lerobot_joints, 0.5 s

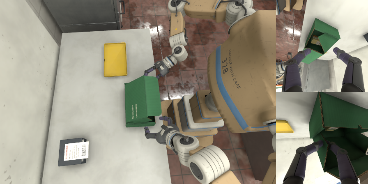R joints 65 42 -98 129 3 -64 0, 443 -103 112, 78 38 -51, -35 92 15, 0, tips 0 -3 143, 0 9 147. L joints 102 47 -90 117 -59 3 14, 425 146 196, 29 -50 -82, 87 49 0, 63, tips 0 40 146, 0 -39 147. Torso joints 551. Base. Camera 510 262 867, -3 -38 -93, -100 7 1
{"right_j1.pos": 64.7, "right_j2.pos": 42.4, "right_j3.pos": -98.4, "right_j4.pos": 128.8, "right_j5.pos": 2.7, "right_j6.pos": -63.9, "right_j7.pos": -0.1, "right_grip.pos": 0, "right_thumb_x.pos": 0.0, "right_thumb_y.pos": -3.4, "right_thumb_z.pos": 143.3, "right_index_x.pos": 0.0, "right_index_y.pos": 9.0, "right_index_z.pos": 146.5, "left_j1.pos": 102.0, "left_j2.pos": 47.1, "left_j3.pos": -89.9, "left_j4.pos": 117.1, "left_j5.pos": -59.1, "left_j6.pos": 3.3, "left_j7.pos": 13.6, "left_grip.pos": 50, "left_thumb_x.pos": 0.0, "left_thumb_y.pos": 40.4, "left_thumb_z.pos": 146.1, "left_index_x.pos": 0.0, "left_index_y.pos": -39.4, "left_index_z.pos": 146.6, "t1.pos": 550.5, "forward.pos": 0.0, "left.pos": 0.0, "turn_left.pos": 0.0}

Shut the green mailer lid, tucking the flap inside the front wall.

{"right_j1.pos": 64.5, "right_j2.pos": 42.3, "right_j3.pos": -98.8, "right_j4.pos": 128.1, "right_j5.pos": 3.0, "right_j6.pos": -63.1, "right_j7.pos": -0.6, "right_grip.pos": 0, "right_thumb_x.pos": 0.0, "right_thumb_y.pos": 15.7, "right_thumb_z.pos": 133.1, "right_index_x.pos": 0.0, "right_index_y.pos": -34.0, "right_index_z.pos": 110.5, "left_j1.pos": 109.2, "left_j2.pos": 13.1, "left_j3.pos": -96.0, "left_j4.pos": 77.9, "left_j5.pos": -69.5, "left_j6.pos": 28.1, "left_j7.pos": -12.5, "left_grip.pos": 51, "left_thumb_x.pos": 0.0, "left_thumb_y.pos": 40.2, "left_thumb_z.pos": 146.1, "left_index_x.pos": 0.0, "left_index_y.pos": -39.4, "left_index_z.pos": 146.4, "t1.pos": 552.4, "forward.pos": 0.1, "left.pos": 0.1, "turn_left.pos": 0.0}
